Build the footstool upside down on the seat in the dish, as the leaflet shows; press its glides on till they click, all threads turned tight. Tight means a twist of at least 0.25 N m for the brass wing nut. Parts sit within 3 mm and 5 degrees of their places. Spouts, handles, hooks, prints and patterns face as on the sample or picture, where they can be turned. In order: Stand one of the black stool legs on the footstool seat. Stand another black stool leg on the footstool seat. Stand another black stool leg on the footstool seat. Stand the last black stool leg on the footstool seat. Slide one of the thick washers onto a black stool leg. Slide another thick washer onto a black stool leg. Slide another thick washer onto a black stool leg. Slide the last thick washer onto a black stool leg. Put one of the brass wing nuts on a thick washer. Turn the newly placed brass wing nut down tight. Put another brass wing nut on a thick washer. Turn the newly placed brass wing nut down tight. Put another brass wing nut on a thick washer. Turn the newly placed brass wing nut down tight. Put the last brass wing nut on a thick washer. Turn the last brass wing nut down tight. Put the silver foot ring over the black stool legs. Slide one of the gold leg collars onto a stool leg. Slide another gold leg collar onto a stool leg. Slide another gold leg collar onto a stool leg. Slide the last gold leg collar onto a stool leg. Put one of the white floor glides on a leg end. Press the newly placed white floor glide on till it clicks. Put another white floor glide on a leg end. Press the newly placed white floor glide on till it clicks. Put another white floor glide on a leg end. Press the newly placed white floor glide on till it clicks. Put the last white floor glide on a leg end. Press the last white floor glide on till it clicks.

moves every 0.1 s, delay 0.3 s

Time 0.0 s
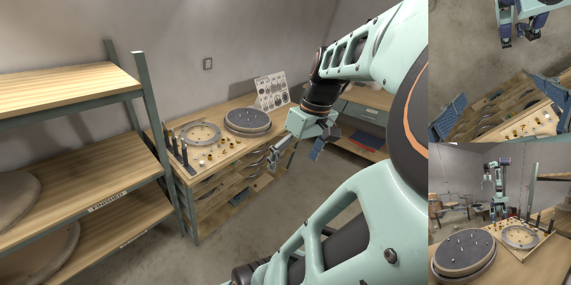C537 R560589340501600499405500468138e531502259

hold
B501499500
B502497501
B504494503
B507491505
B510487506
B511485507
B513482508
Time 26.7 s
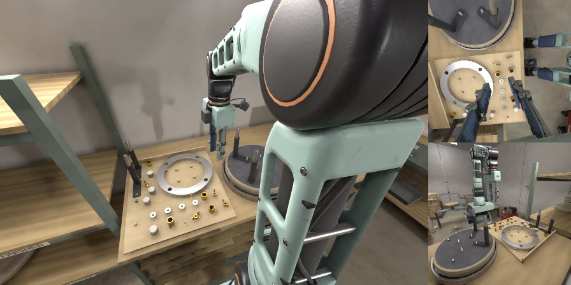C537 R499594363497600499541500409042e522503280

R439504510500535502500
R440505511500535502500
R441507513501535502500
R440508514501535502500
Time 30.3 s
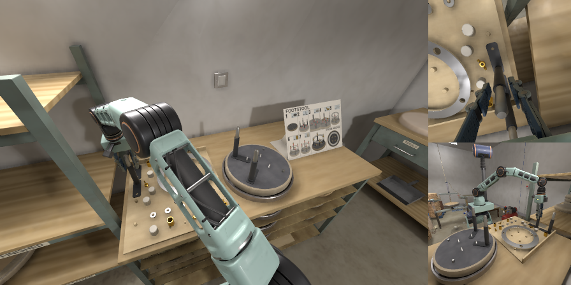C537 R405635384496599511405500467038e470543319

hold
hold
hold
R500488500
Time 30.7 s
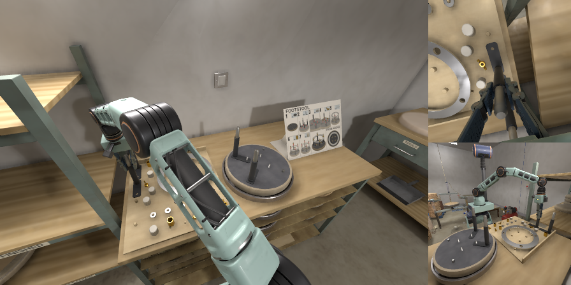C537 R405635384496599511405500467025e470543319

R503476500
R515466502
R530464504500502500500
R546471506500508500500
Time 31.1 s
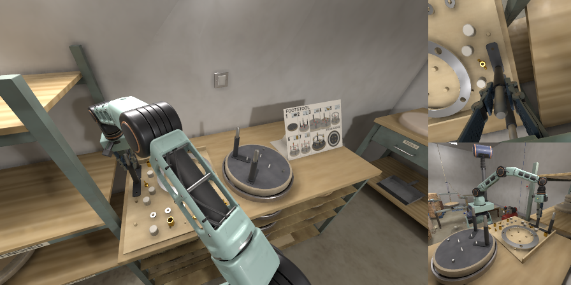C537 R405632384497599511405500467025e470543318

R556479507500514500500
R562487508499518499500
R564490509499521499500
R563493508500523499500
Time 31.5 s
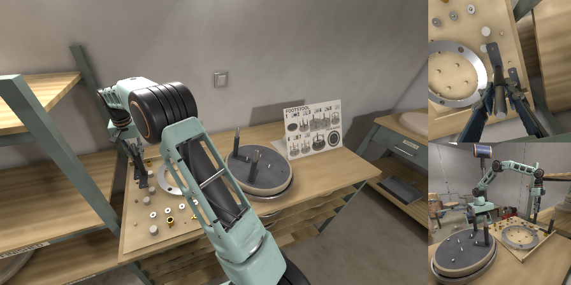C537 R420620386497599511403500475025e478532315

R563493507500524499500
R563493505500525500500
R563493505500526500500
R564492503499527499500
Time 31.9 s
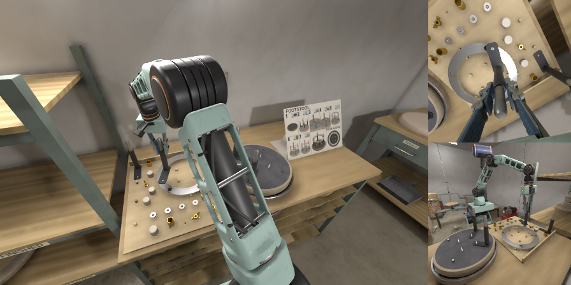C537 R447616390501599512400500507025e491521311

R564493502499528499500
R563494501500529500500
R564494500500530500500
R564494500499529499500
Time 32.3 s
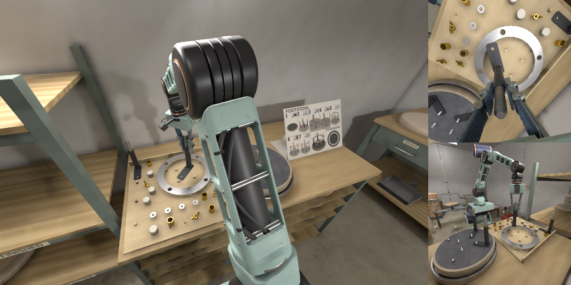C537 R475613391505599510411500545025e500515306

R563495500499529499500
R563496499500529500500
R563496498500529500500
R564497498500528499500
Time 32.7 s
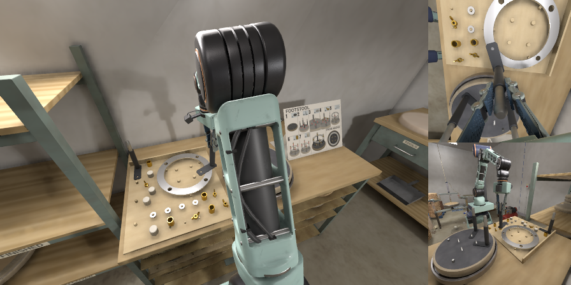C537 R503611391509599507439500579025e507512304

R564498499500527499500
R563498499500527499500
R564498499500526499500
R563499498500524500500
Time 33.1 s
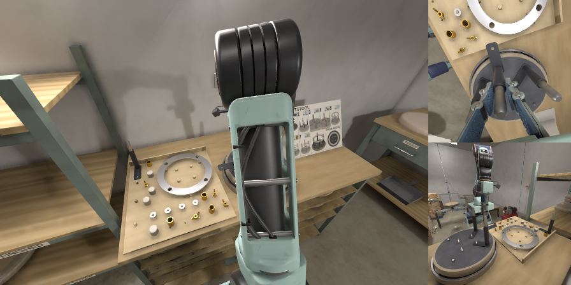C537 R530610391511599502478500598025e512512305

R564500498500523500500
R559500498501520499500
R556500498501518499500
R546501498500513499500
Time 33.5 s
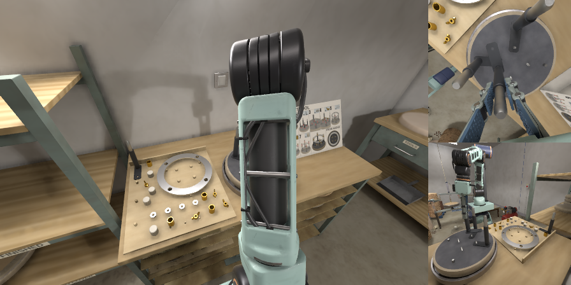C537 R558609390510599498516501599025e518515312

R536502499500509499500
R523502499500506499500
R513501499501504500500
R506501500
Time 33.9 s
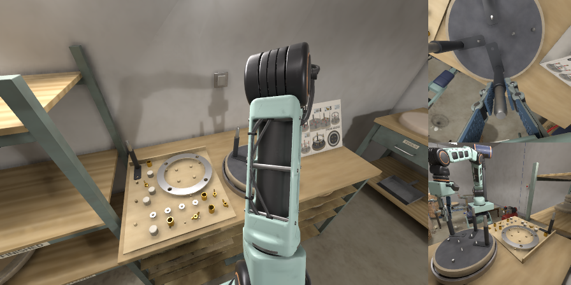C537 R578610389510599496538500592025e526519319

hold
hold
hold
R501501499499500500500
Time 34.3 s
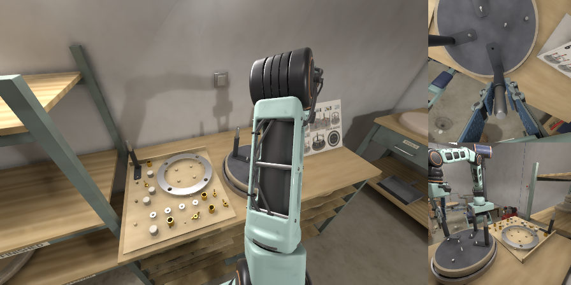C537 R586611389510599496544499590025e529521322

R501503498
R501505499
R500505499
R500505500
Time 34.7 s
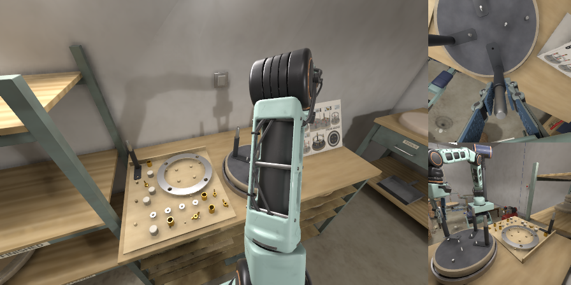C537 R586611389510599495544500590025e529522322

R499505500
R500505500
R500505500
R500507499
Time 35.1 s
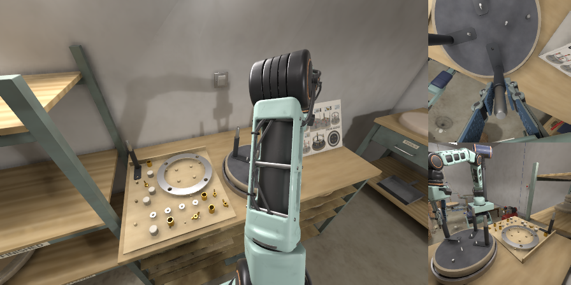C537 R586614389510599495544500590025e529522323

R500509499
R500508500
R500505500499500500500
R499503500
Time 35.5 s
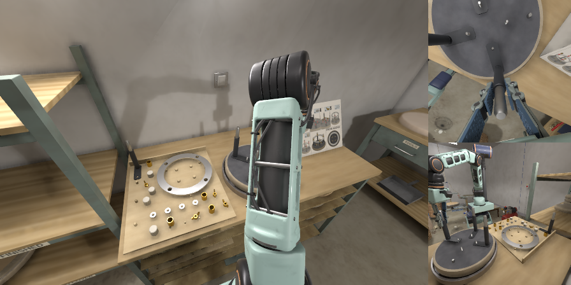C537 R586617389510599495544500590025e529523323

R499502499
R500501499
hold
hold
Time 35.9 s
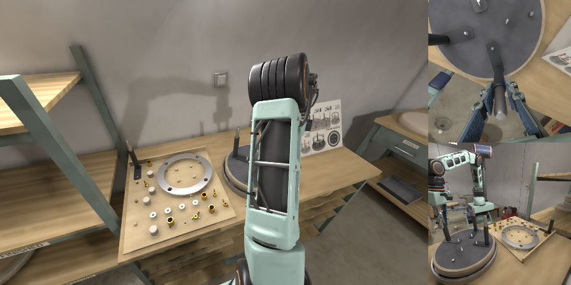C537 R586620389510599495544500590025e529524324

R500502499500500500517
hold
hold
hold
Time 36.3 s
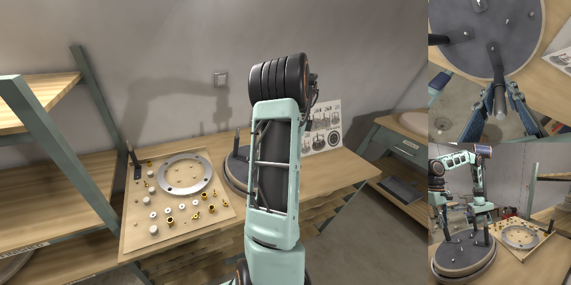C537 R586620389510599495544500590025e529524324

hold
hold
R500499501
hold
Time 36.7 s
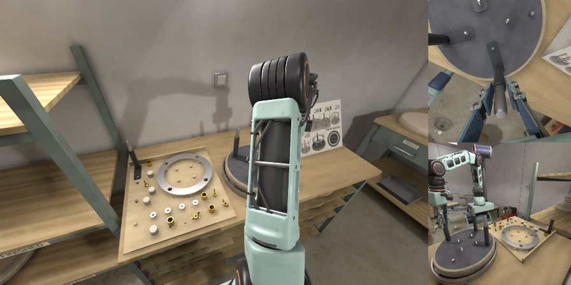C537 R586620388510599495544500590028e529523324

R500494500
R500484500
R496471502
R491462504
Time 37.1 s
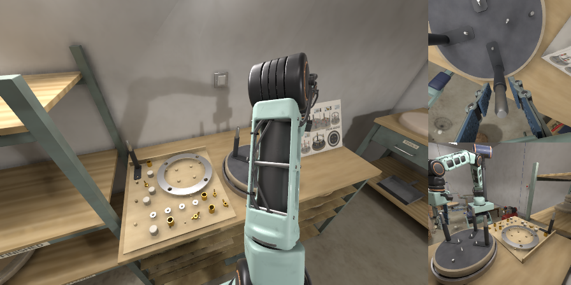C537 R586620389510599495544500590042e529524324

R480459509
R466460515
R454467518
R447473519
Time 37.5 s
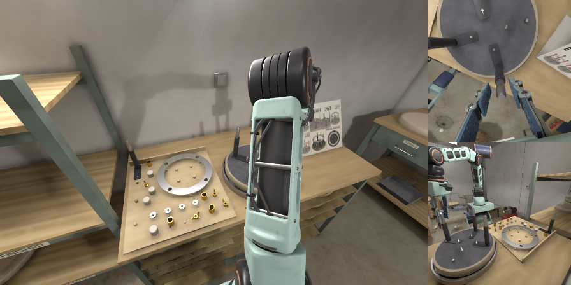C537 R583607390511599495544500590042e528521322

R446480517499498500500
R443484516499495500500
R441489514499491499500
R440492511499485498500
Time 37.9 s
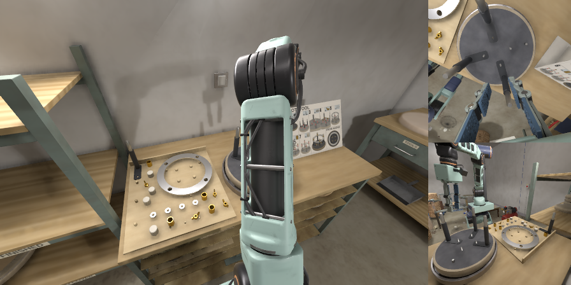C537 R563593398511599495544500590042e522520320

R440496509499479498500
R439499508499476497500
R439501507500474496500
R438504505500473496500
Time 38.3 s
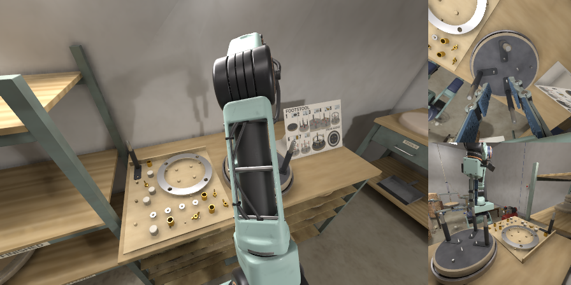C537 R538589403514599496527500596042e513520320

R438505504500471496500
R440507503501470496500
R440509502502470497500
R440509500502469497500
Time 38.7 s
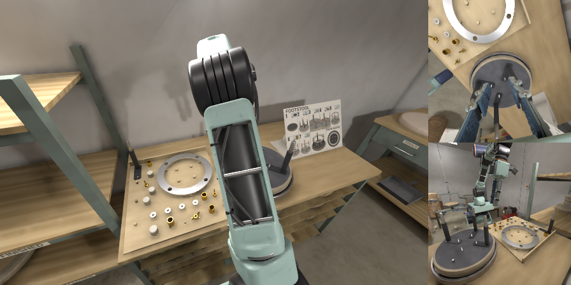C537 R511589406521598502488501599042e503521317

R440509500503469496500
R439510500504468496500
R440511500504468497500
R440511499504468498500
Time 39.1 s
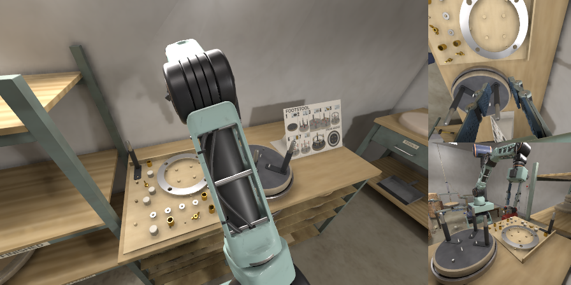C537 R488593407523596513449501586042e495521313

R440510499504469499500
R438510499504470499500
R440510500504471499500
R438510501504471500500
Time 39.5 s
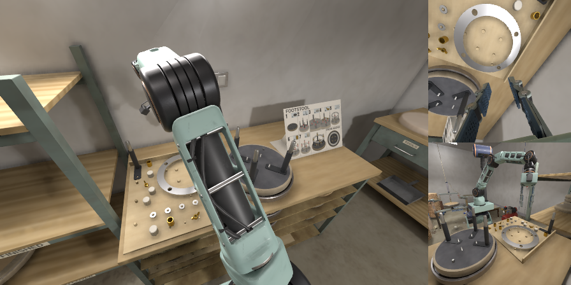C537 R458598407517594530412501547042e488521309

R440509502505474501500
R438509502505474501500
R439508502504477501500
R445507504503481501500
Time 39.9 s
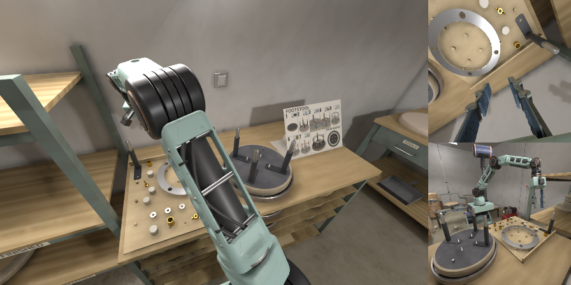C537 R431602407503592540400501506042e482524309

R454507504502486501500
R462506504501491501500
R474506504501495501500
R485506503
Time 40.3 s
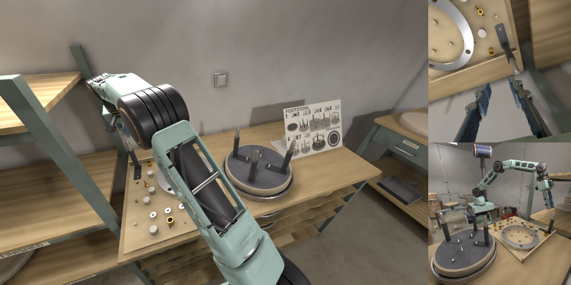C537 R406606408489590543404501474042e475533313

R493505501
hold
R500500500500500501500
hold
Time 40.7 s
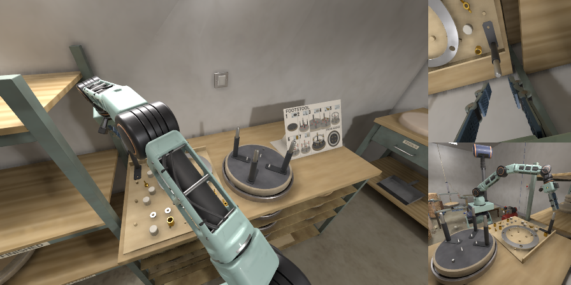C537 R396608409486589543405501468042e469542317

hold
R500509501
R501519502501500500500
R502531502
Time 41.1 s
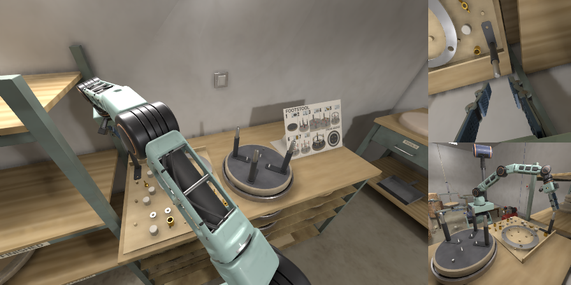C537 R396609409485589543405500468042e469542317

R501536500
R500537500
R500534500
R500528500
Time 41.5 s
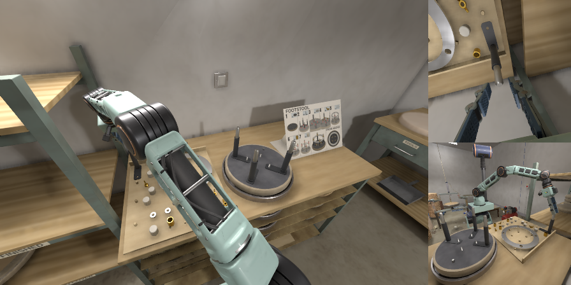C537 R396618410485589544405500468042e468543317

R500521500
R500513500
R500509500
R500504500
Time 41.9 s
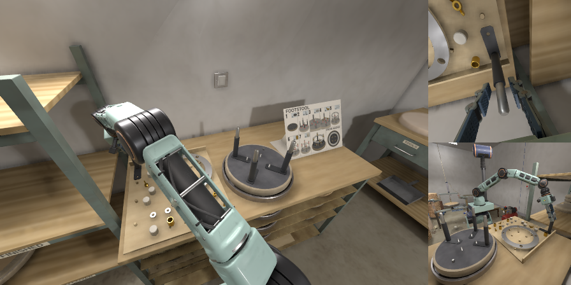C537 R396632409485589544405500467042e466546318

hold
hold
R500499500500500500460
R500500500500500500460
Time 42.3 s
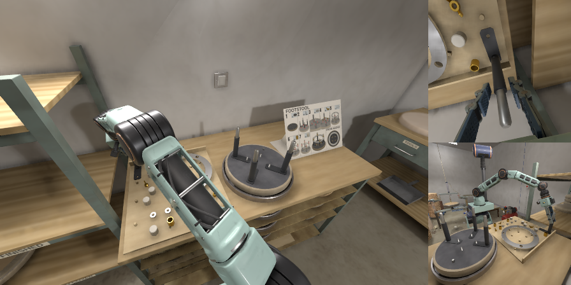C537 R396635409485589544405500467042e466548319

R500500500500500500460
R500500500500500500466
hold
hold
hold
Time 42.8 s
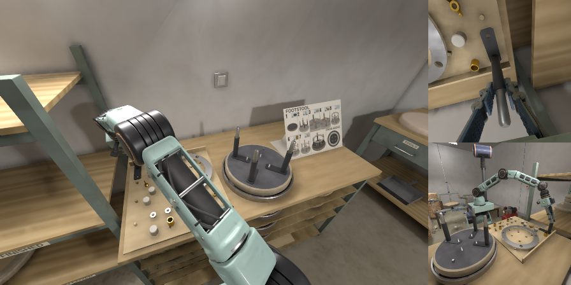C537 R396635409485589544405500467026e466548319

hold
R501489500
R503476500
R514462501
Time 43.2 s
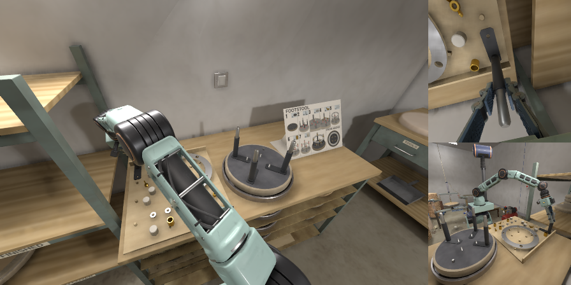C537 R396635409485589544405500467025e466548319

R529456502
R543459500
R551466496
R557473493
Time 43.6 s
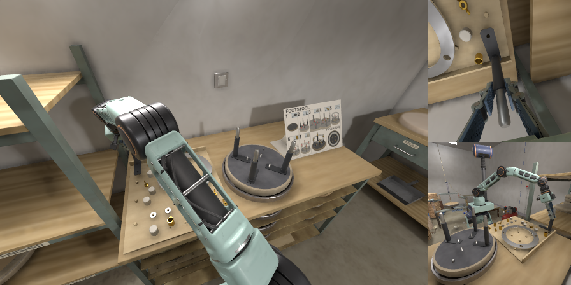C537 R401624410485589544405501467025e469543317

R560478491
R560484489
R562486488500502499500
R562489486500507499500
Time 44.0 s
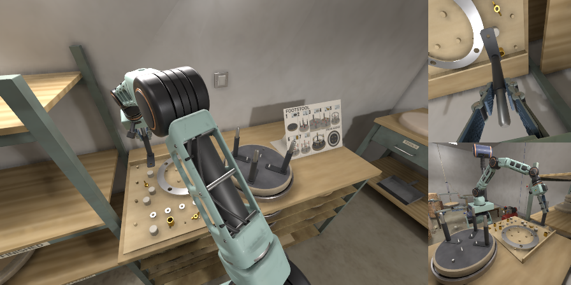C537 R423611408485588544406500467025e484525312

R562491486499514499500
R563494487499522499500
R562495487499527500500
R563497488499530500500
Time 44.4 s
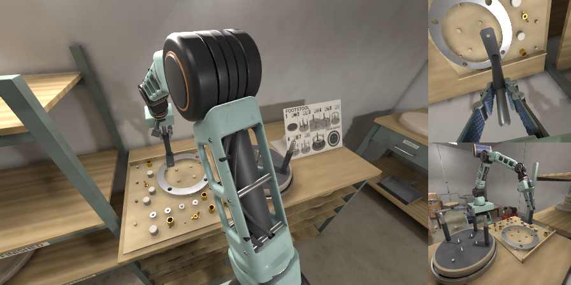C537 R450605402488588545403500474025e499513301

R563498490499531500500
R563499492499529499500
R564500494500525499500
R565501498500517500500
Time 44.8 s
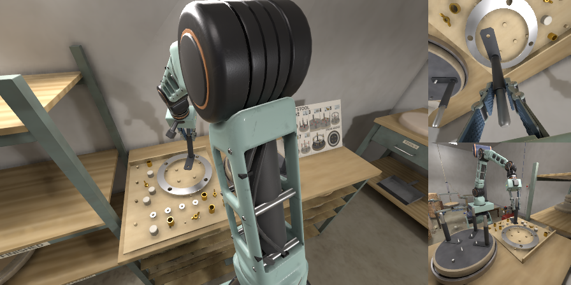C537 R474604398503589546400500508025e506507291

R564502501500508500500
R563502506
R563503511500501499500
R561503517
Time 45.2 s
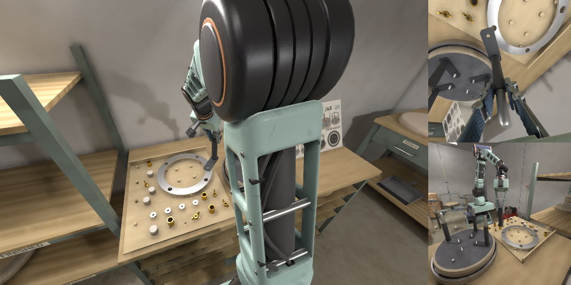C537 R501604395519589542409500542025e510506288

R558504523
R555504529
R551504534
R546504537
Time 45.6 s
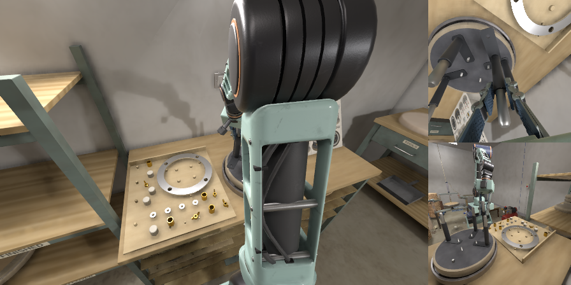C537 R532606401520589541410500544025e516506291

R540505538
R529505533
R520504527
R511504518
